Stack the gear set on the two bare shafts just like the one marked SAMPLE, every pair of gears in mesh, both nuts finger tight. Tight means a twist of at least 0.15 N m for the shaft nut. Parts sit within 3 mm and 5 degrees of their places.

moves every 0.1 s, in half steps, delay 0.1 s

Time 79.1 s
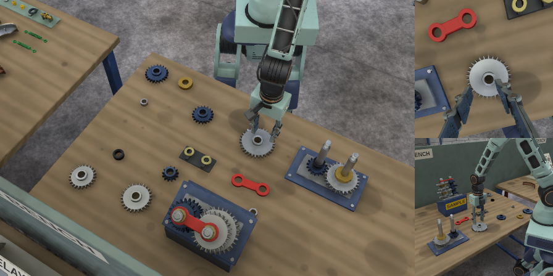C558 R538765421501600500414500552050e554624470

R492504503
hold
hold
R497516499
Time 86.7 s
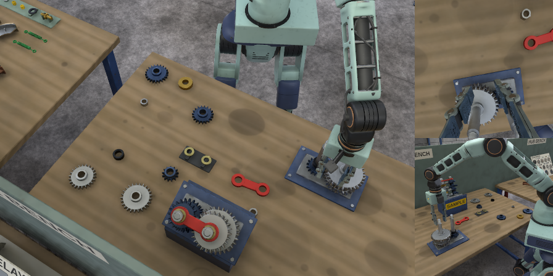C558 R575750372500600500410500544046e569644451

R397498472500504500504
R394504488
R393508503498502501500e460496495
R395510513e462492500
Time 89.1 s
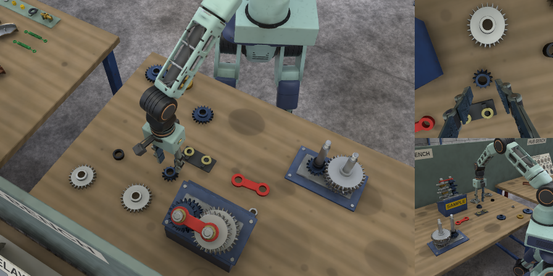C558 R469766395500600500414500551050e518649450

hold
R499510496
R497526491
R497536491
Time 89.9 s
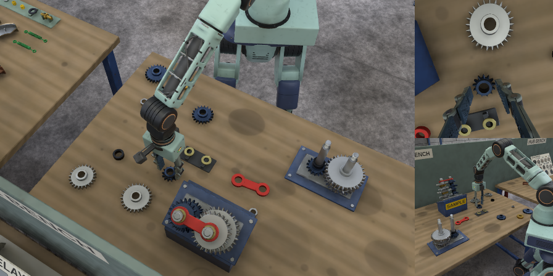C558 R469774393500600500414500551050e516654447

hold
hold
R500500500500500500472
hold
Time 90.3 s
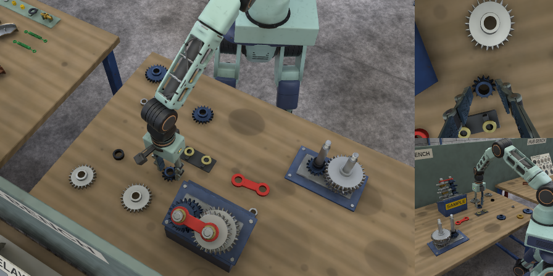C558 R469775393500600500414500551050e516654447

hold
hold
hold
hold
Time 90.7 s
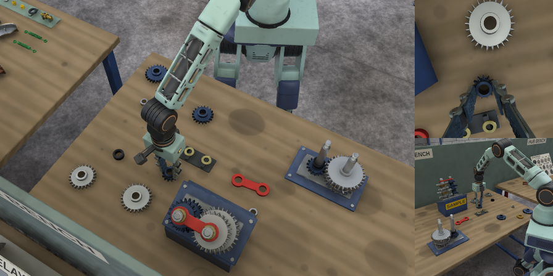C558 R469775393500600500414500551034e516654447

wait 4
R500502500
hold
hold
R515480501
R532458502
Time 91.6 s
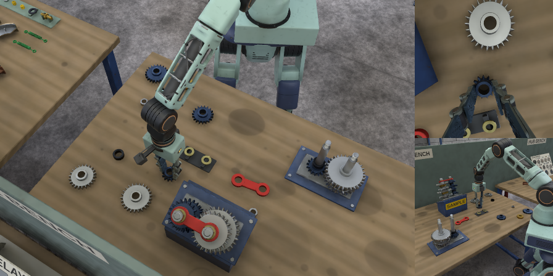C558 R470774393500600500414500551034e517653448

R557444499e550452515
R577448501500498500500
R591452500
R592456502502498499500
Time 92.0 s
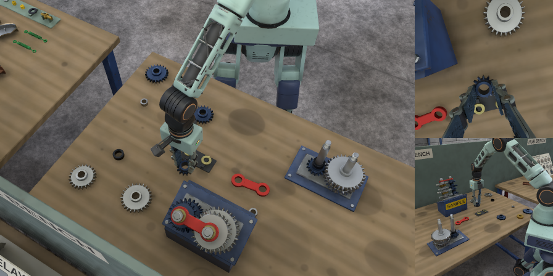C558 R485762393500600499414500551034e529642452

R596456501502496499500
R594456501
R594456501
R594456501501498497500
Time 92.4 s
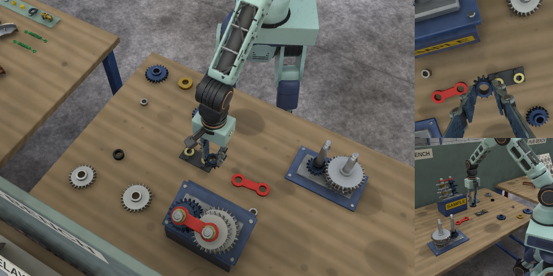C558 R503754393499600500413500549034e538635456

R594458501501496497500
R594458501
R594456501500498500500
R594456501502496499500
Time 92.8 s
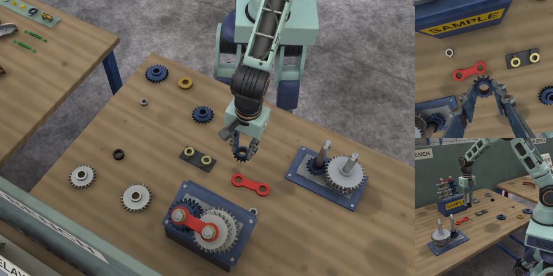C558 R526743393500600499412500547034e550627465

R592458502
R591458500500498500500
R594456501500498500500
R592458502
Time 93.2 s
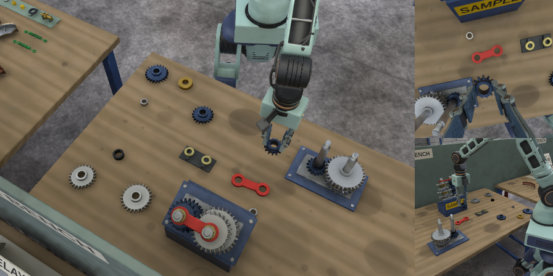C558 R544735393499600500411500546034e555624470

R592462502502496499500
R594466501
R589478501499498498500
R577492501
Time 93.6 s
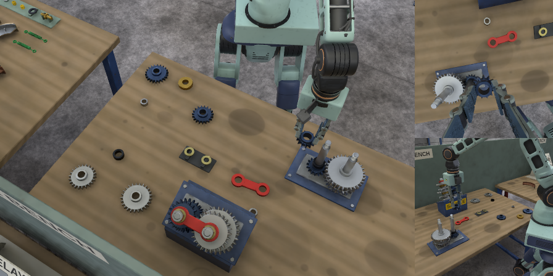C558 R567727394500600500410500544034e563622475

R564502501e529506498
R551506501
R530504500
hold
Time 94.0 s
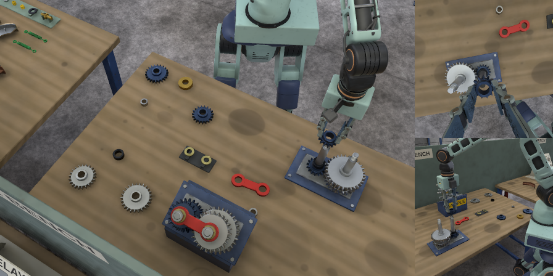C558 R578728394500600500410500544034e567623475

hold
hold
R500512500
R500524500
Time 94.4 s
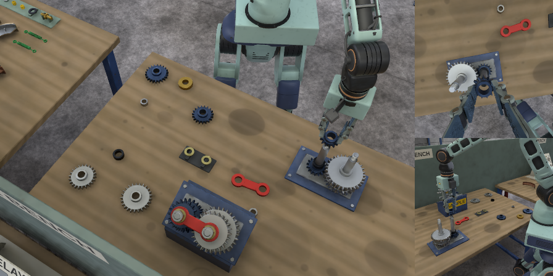C558 R578729394500600500410500544034e567624474

R500530500
R500528500
R500528500
R500530500
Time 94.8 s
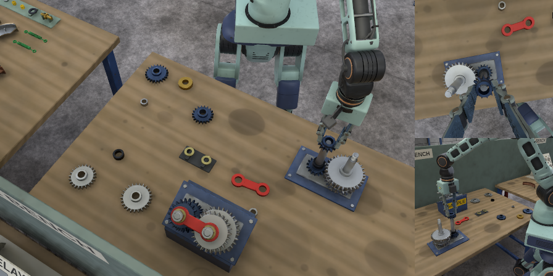C558 R578734394500600500410500544034e568625472

R500544500
R500560500
R500572500
R500572500
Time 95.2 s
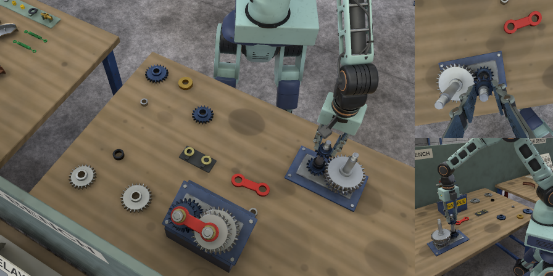C558 R578748394500600500410500544034e570629467

R498558501
R499540498
R500522500
R500514500
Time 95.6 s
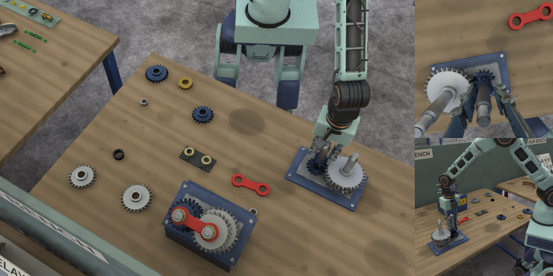C558 R578757394500600500410500544034e571632463

hold
hold
R500504500500500500515
R500496500500500500512
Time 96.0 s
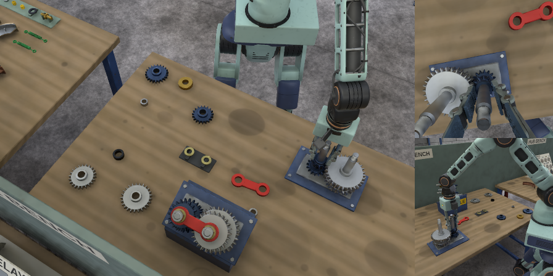C558 R578758394500600500410500544035e571633463

R500470500
R500436500
R498408501
R492402503500500500504
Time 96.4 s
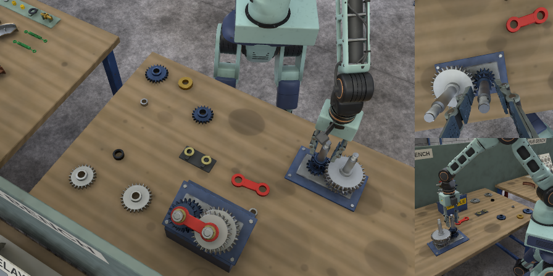C558 R578748394500600499410500544046e570630466

R466410501
R438426498499500503500
R413458498497502503500
R398482499497502503500
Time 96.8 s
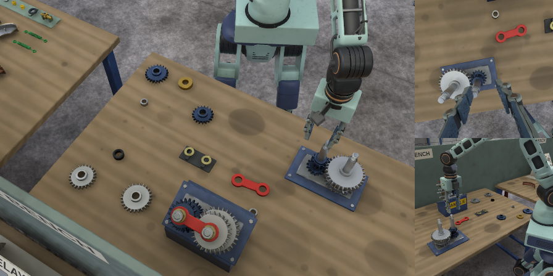C558 R566730394499600498410500544050e563622475

R392494499495502504500
R392496499495502504500
R392496499495502504500
R392496499494502502500
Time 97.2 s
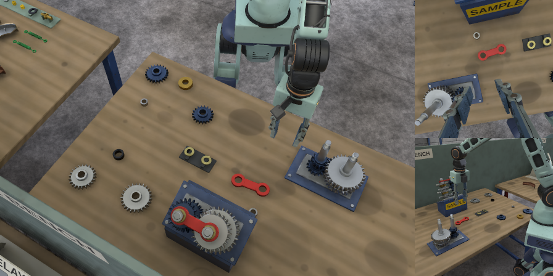C558 R545729394497600494411500545050e557620477

R390498500495502504500
R394500499495502504500
R391506497495502504500
R389508498495502504500
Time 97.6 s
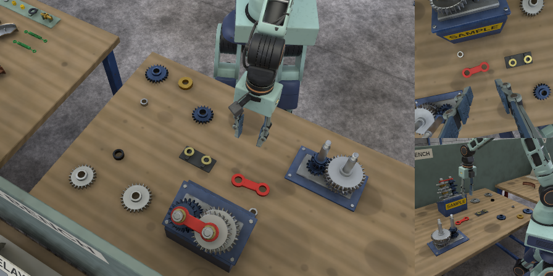C558 R518729394495599490412500547050e548620475

R390512500495502504500
R392516499495502504500
R396520498493502505500
R396524500493502505500e464520476
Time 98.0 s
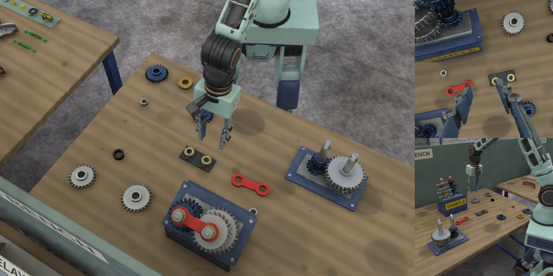C558 R497731394493599487412500548050e542623472

R394526501493502505500e461524473
R394530499495502504500
R398534499495502504500
R398538499493502505500
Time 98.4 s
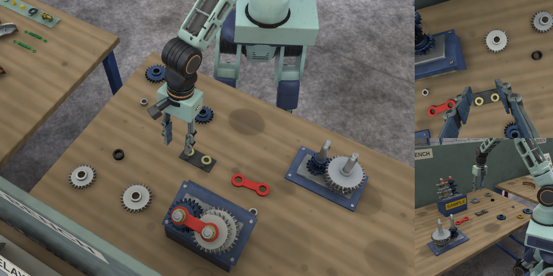C558 R472739394490598483413500549050e530630465

R398540499493502505500
R400540499493502505500
R402542498
R403544500495502504500
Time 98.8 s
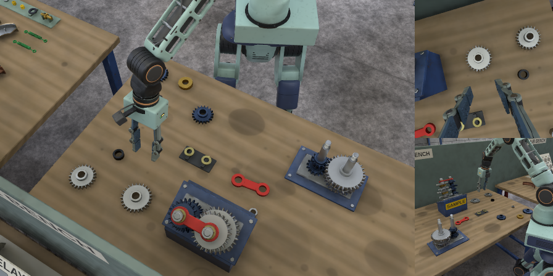C558 R452747394488597480413500550050e519636461

R403544500493502505500
R403544500493502505500
R402542498493502505500
R402542498493502505500
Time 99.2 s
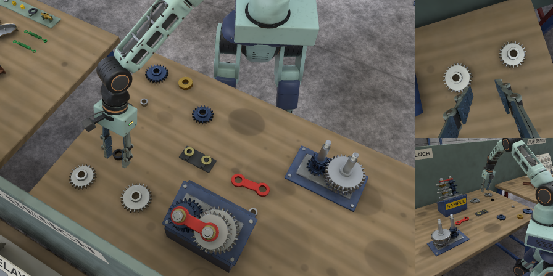C558 R431756394486596477414500551050e505648459

R409536500
R419528498496500501500
R432520498
R445516500
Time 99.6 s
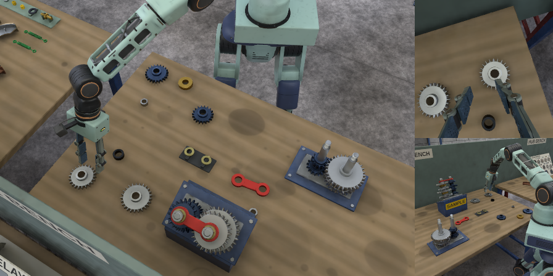C558 R411764394485596474414500551050e491664459

R468508500
R491502499499500503500
hold
hold
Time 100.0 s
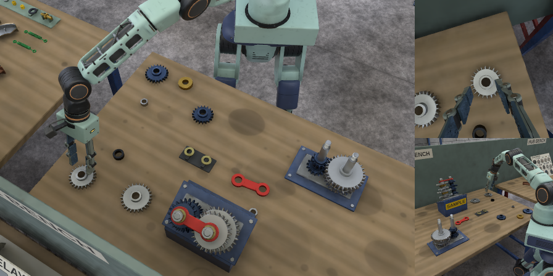C558 R406765394485595474414500551050e486671459

R494510496
R489518491
R486522490
R487522492
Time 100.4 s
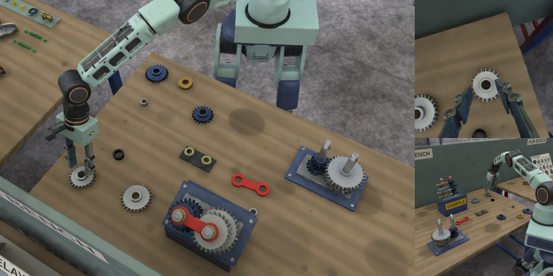C558 R404768392484595474414500551050e484676459

R492524494
R497526499
R500522500
R500512500
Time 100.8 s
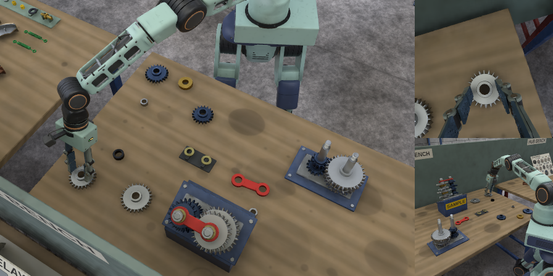C558 R403773392484595474414500551050e483681459

R500506500
hold
R500500500500500500472
hold
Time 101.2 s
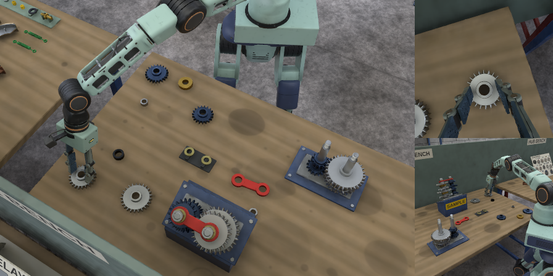C558 R403774392484595474414500551050e483681459

hold
hold
hold
hold
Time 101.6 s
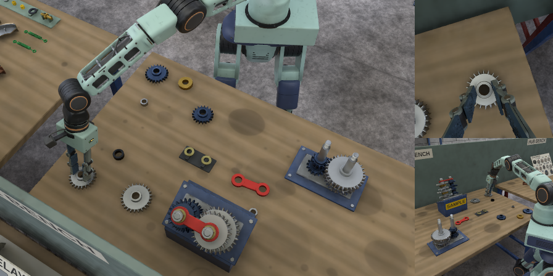C558 R403774392484595474414500551034e483681459

hold
hold
R516480499
R536460500
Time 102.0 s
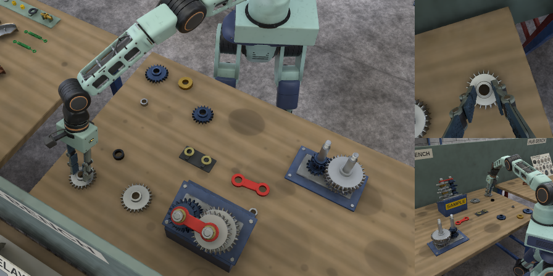C558 R404774392485595474414500551034e484679458

R564448501
R588456503
R598464502e568406495
R602466503e569418497
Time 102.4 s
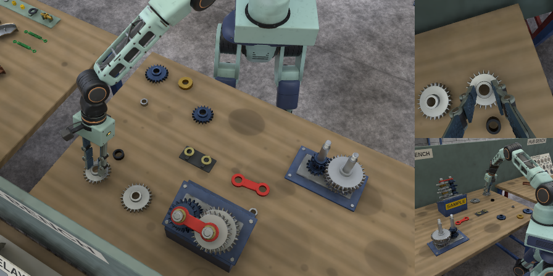C558 R419765392484595473414500551034e492663458

R601468505502498499500e565428505
R597470506e562438508
R599470504e563442510
R601470503499498498500e563446512
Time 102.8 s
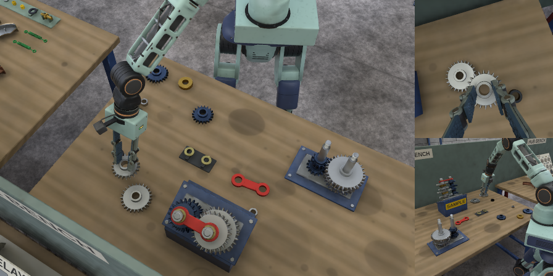C558 R441759393483595473414499551034e507646459

R599472504e562452514
R601470503e563456516
R600470501
R602470501502498499500
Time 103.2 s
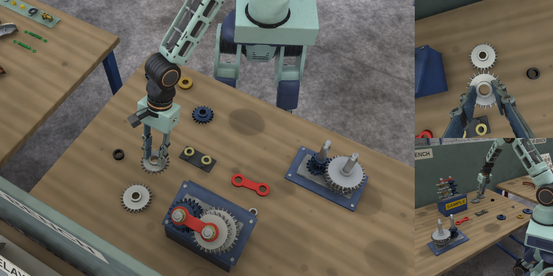C558 R466752393484595472413500550034e525632463

R597470500
R599470499
R601472499
R603472498
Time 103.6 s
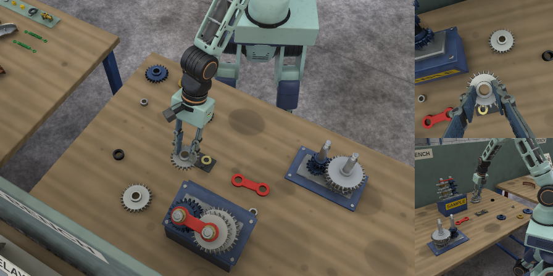C558 R485747393484595473413500550034e536627467

R599470498502498499500
R598470496
R602470494
R600472495499498498500
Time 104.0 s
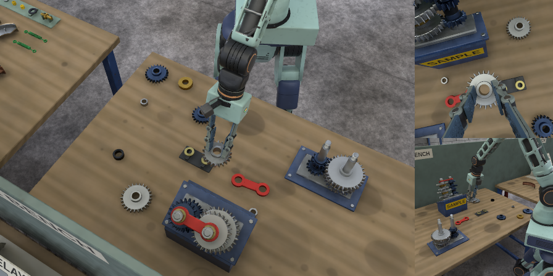C558 R509740392484595473413499549034e551621475

R602470494
R599470493
R599472491
R600470491500498500500
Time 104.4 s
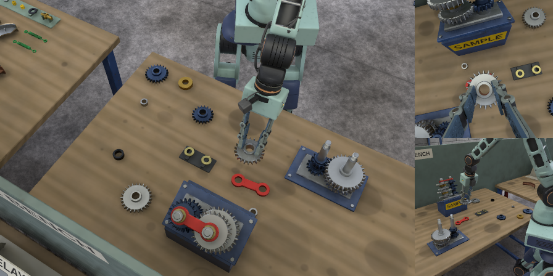C558 R528735391485595473412500548034e557619480

R599470491
R599470491
R599472491e538502512
R599472491
